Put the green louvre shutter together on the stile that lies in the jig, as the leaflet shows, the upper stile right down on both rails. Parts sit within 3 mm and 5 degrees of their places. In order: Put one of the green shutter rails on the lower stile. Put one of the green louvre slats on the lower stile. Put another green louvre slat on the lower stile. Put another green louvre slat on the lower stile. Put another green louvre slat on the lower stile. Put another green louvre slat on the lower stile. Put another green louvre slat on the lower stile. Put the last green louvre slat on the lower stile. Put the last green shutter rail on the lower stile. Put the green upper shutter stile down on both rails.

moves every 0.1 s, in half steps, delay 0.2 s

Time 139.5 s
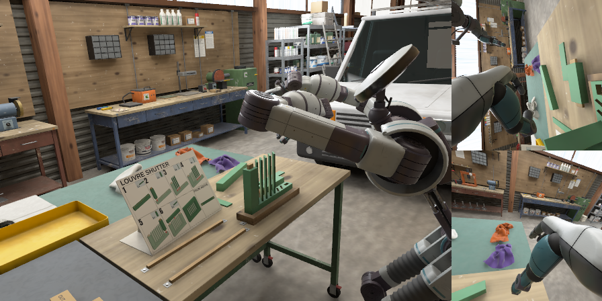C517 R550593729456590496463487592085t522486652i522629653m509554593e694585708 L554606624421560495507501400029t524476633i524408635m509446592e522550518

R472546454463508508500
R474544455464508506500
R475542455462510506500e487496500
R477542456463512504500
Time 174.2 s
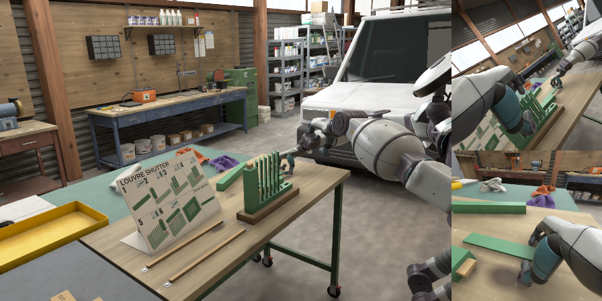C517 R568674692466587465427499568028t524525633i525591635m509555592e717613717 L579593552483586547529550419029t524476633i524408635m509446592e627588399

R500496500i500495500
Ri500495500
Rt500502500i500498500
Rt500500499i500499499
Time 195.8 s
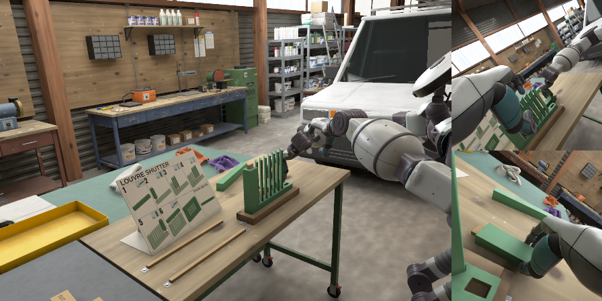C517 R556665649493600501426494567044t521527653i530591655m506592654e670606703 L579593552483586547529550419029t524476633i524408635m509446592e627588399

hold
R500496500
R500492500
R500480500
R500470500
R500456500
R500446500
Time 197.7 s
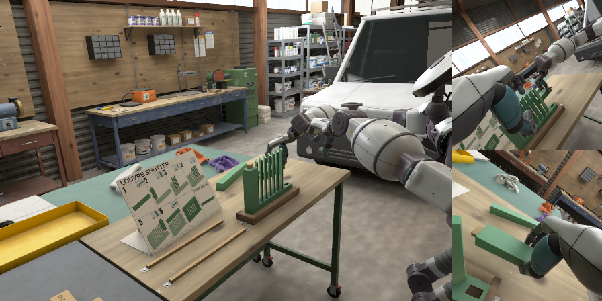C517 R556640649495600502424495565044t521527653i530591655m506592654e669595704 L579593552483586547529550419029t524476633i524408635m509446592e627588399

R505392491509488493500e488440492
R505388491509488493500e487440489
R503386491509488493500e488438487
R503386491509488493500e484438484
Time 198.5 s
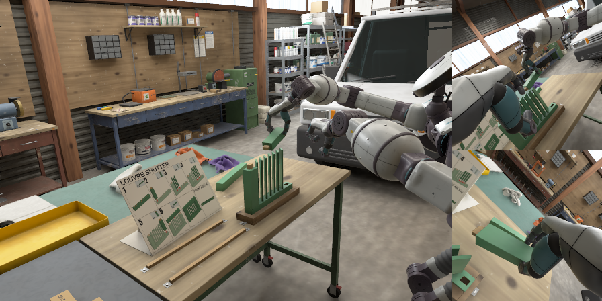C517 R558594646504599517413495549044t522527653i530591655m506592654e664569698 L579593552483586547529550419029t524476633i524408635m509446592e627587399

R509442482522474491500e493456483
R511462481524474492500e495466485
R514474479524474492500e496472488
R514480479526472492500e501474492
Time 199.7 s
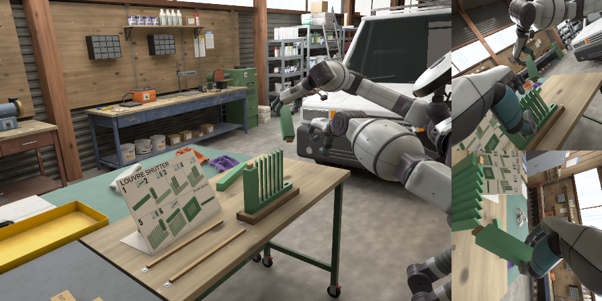C517 R566576636490573568401496489044t521527653i530591655m506592654e664553693 L579593552483586547529550419029t524476633i524408635m509446592e627588399

R517542481526472505500e513510511
R517550483525472507500e515522518
R519554483525472509500e517524519
R519554483525472509500
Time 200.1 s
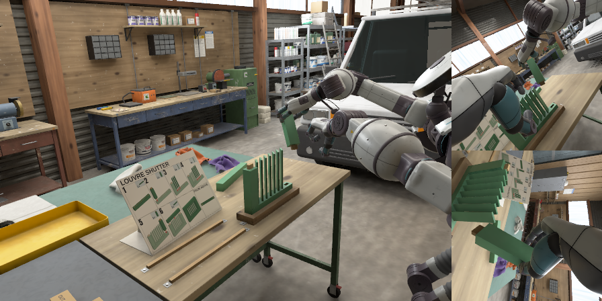C517 R569584632471557577406497467044t522527653i530591655m506592654e668555697 L579593552483586547529550419029t524476633i524408635m509446592e627588399

R518554485524472511500
R518554485523472512500
R517554487523472514500e524536523
R518556485521472514500e526536524
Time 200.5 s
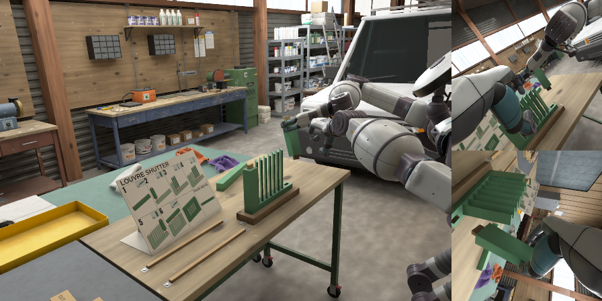C517 R572595629451539578415497448044t521527653i530591655m506592654e671562701 L579593552483586547529550419029t524476633i524408635m509446592e627588399

R517554487520472516500e526544522
R515554486520474516500e527550526
R513552488517474517500e525552519
R505552487514478514500e514546514
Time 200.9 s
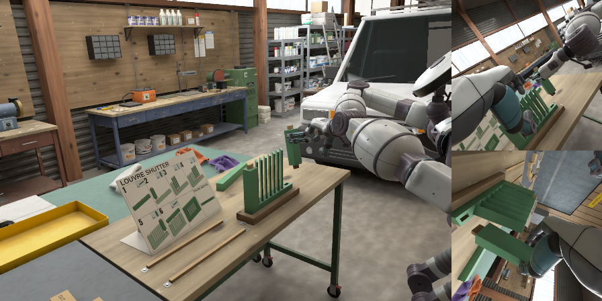C517 R575606625432520571427498431044t522527653i530591655m506592654e677572706 L579593552483586547529550419029t524476633i524408635m509446592e627588399

R494546487511484510500
R484542484506490506500
R479528486
R482522490502498501500
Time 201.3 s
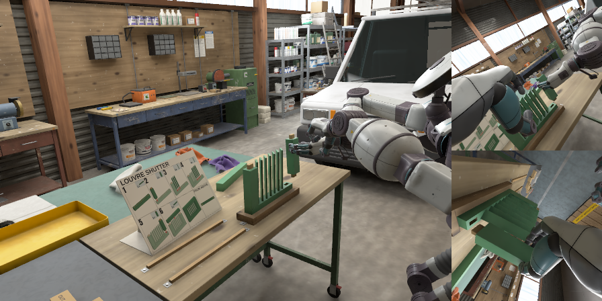C517 R573616622423508563436498423044t522527653i530591655m506592654e677581708 L579593552483586547529550419029t524476633i524408635m509446592e627588399

R487512493
hold
hold
R500500500
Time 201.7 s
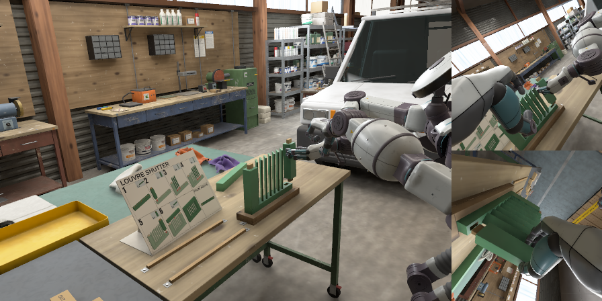C517 R570619620423508563437499422044t522527653i530591655m506592654e674583706 L579593552483586547529550419029t524476633i524408635m509446592e627588399

hold
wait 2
R496500499502500501500
R493502495504500501500
R488508492506500502500
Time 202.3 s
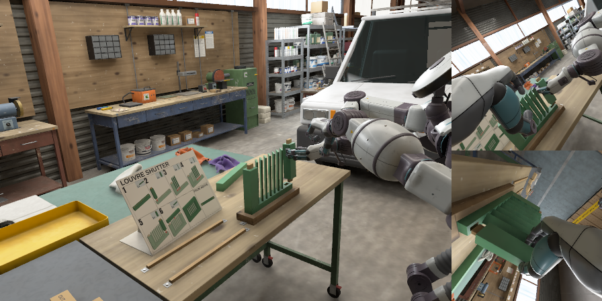C517 R570619620422508563437499422044t522527653i530591655m506592654e674583706 L579593552483586547529550419029t524476633i524408635m509446592e627588399

R484510490506500502500e480500491
R486508493506500502500e481496489
R491504495
R497502497
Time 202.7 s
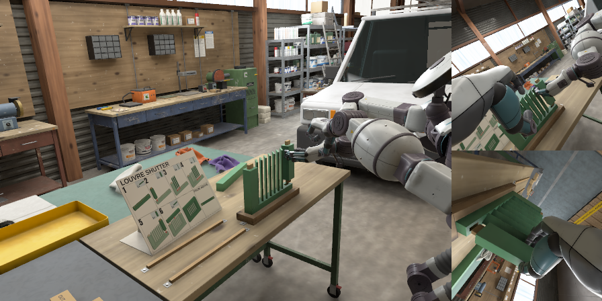C517 R567620619422504563437501422044t522527653i530591655m506592654e670583704 L579593552483586547529550419029t524476633i524408635m509446592e627588399

hold
hold
R500502500
R500506500
R500510500
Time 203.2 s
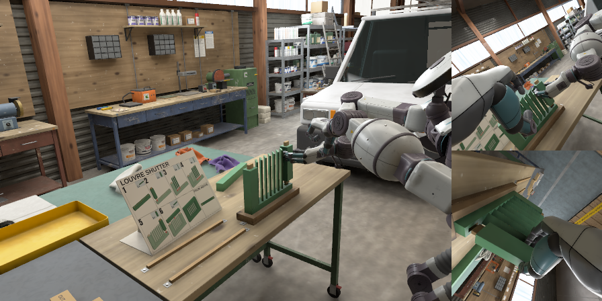C517 R567621618422503563437501422044t522527653i530591655m506592654e669584704 L579593552483586547529550419029t524476633i524408635m509446592e627588399

R500510500
R500508500
R500506500
R500504500
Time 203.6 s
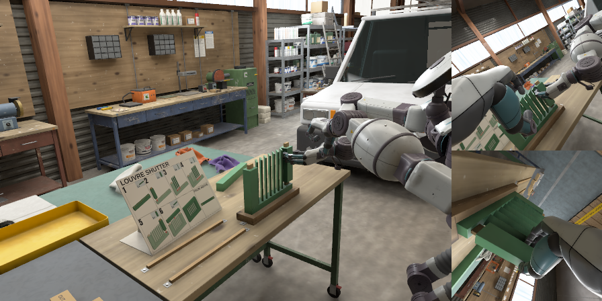C517 R567623618422503563437501422044t522527653i530591655m506592654e669585704 L579593552483586547529550419029t524476633i524408635m509446592e627588399

hold
hold
hold
R502504501501500503500
R502508501
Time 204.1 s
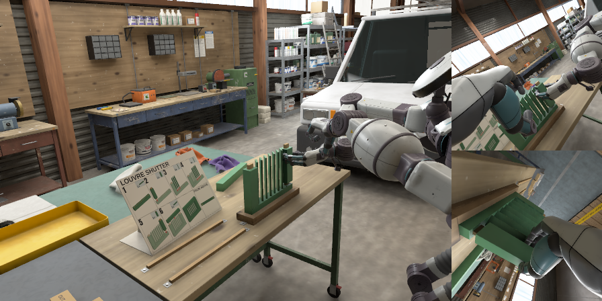C517 R567624618422503563437501422044t522527653i530591655m506592654e669586704 L579593552483586547529550419029t524476633i524408635m509446592e627588399

R502514501
R501518498
R501518498
R500512500e498502499
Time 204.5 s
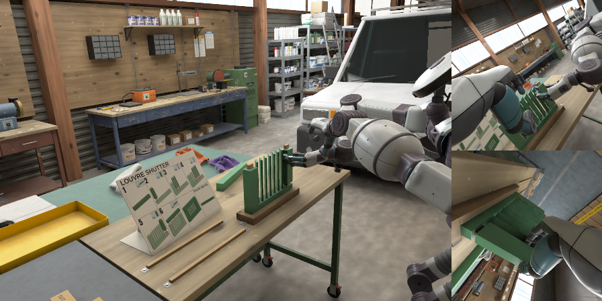C517 R567626618422502563437501422044t522527653i530591655m506592654e669589703 L579593552483586547529550419029t524476633i524408635m509446592e627588399

R500506500e498496499
R500506500
hold
Rt504526493m501493498
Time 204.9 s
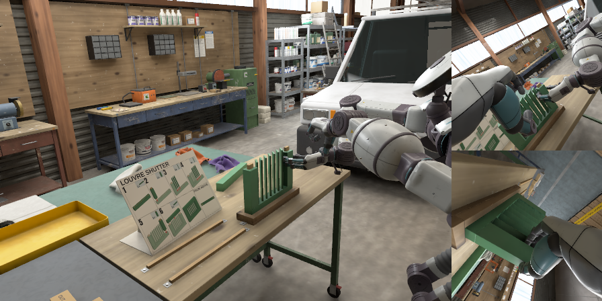C517 R567628618422502563437501422044t521527653i529591655m506592654e668589703 L579593552483586547529550419029t524476633i524408635m509446592e627588399

Rt503520496i500484497m500495499
R500502500t501507499i500495499m500498499
R500498500t500499500i500501500m500501500
hold
R500498500m500501500
R500498500t500499500i500501500m500501500
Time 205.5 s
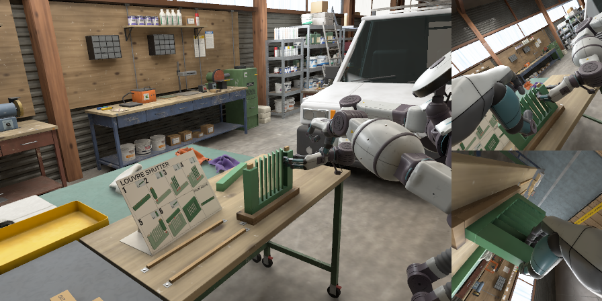C517 R567628618422502563437501422047t521525653i529593655m506593654e668589703 L579593552483586547529550419029t524476633i524408635m509446592e627588399

Rt500498500i500503500m500503500
Rt500496500i500505500m500504500
Ri500503500m500502500
R503500497t500497500i500501500
R509500493i500499500
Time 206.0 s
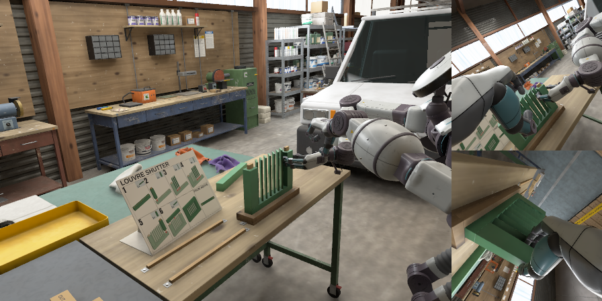C517 R567627618422502563437501422055t521522653i529597655m506597654e668588703 L579593552483586547529550419029t524476633i524408635m509446592e627588399

R521500484t501499500
R532498475e487498493
R542496466
R546488459
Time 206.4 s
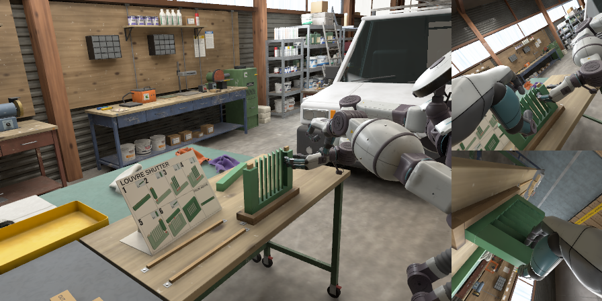C517 R570627616422502563437501422056t521520653i529596655m506597654e667589703 L579593552483586547529550419029t524476633i524408635m509446592e627588399

R535470466497504497500
R517448476494508492500e472462482
R493422491491510488500e484438486
R473404503489512488500e495424490
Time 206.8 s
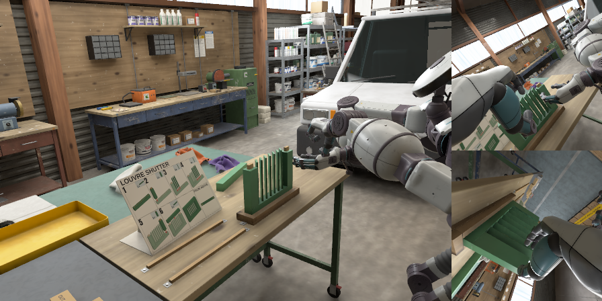C517 R578623608423505564436501423056t521520653i529596655m506597654e662586699 L579593552483586547529550419029t524476633i524408635m509446592e627588399

R461402509486514486500e498426489 Le503496499
R456418512483514483500e496440486 Le500504500
R448438516481516483500e491458484
R440458519479520482500e484470484
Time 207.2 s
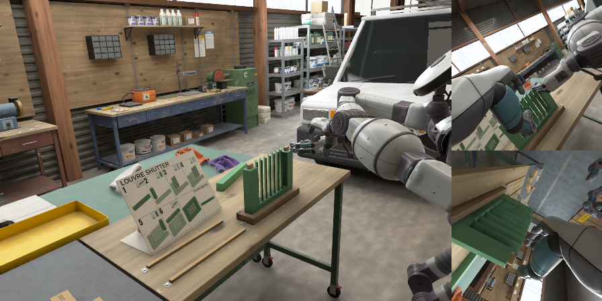C517 R573604609430518569430501429056t521520653i529596655m506597654e661571697 L579593552483586547529550419029t524476633i524408635m509446592e627587399

R437478522475520481500e479486480
R435492522473520480500e477498481
R436502526472520482500e477504481
R438514527472520482500e476512483
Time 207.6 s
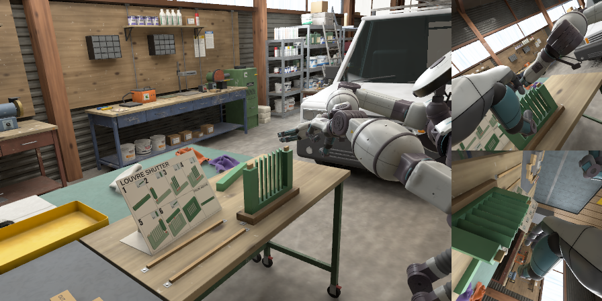C517 R560597614445539574420501440056t521520653i529596655m506597654e656567692 L579593552483586547529550419029t524476633i524408635m509446592e627587399

R439520529472522484500e477516486
R441528530471522486500e477522486
R442532533470520487500e481528489
R443532535470520487500e487530495
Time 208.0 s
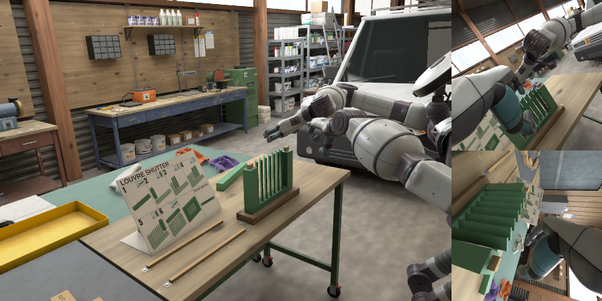C517 R548601619464561571411501454056t521520653i529596655m506597654e651570689 L579593552483586547529550419029t524476633i524408635m509446592e627588399

R446530538470520489500e486530493
R448534539469520491500e491530497
R449532543469520491500e491532497
R452530545468520493500e492532497
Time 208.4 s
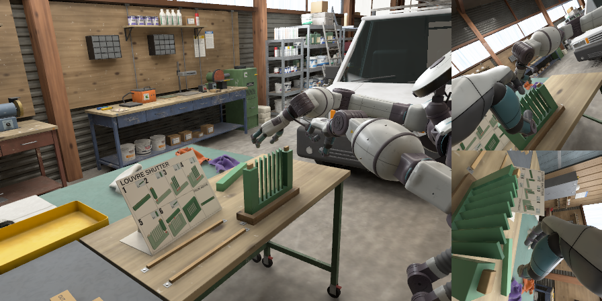C517 R536609627481579559405501468056t521520653i529596655m506597654e648577687 L579594552483586547529550419029t524476633i524408635m509446592e627588399

R456536548468520495500
R457530551469520498500
R459536551467522497500
R461534552469522498500
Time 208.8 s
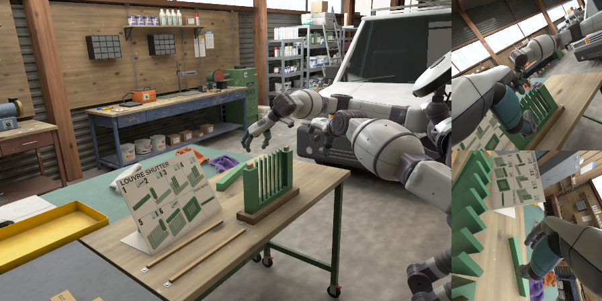C517 R527617636493591540401501483056t521520653i529596655m506597654e646584687 L579593552483586547529550419029t524476633i524408635m509446592e627587399

R464536555468520499500
R467536558468520501500e509530510
R468534561467522503500
R470536561467522503500
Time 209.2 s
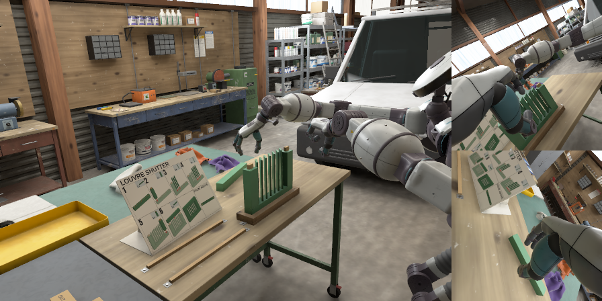C517 R519625646500599517400501499056t521520653i529596655m506597654e646591687 L579593552483586547529550419029t524476633i524408635m509446592e627588399

R472536562469520504500
R476538563468520506500
R477536566468522508500
R479538567469522508500
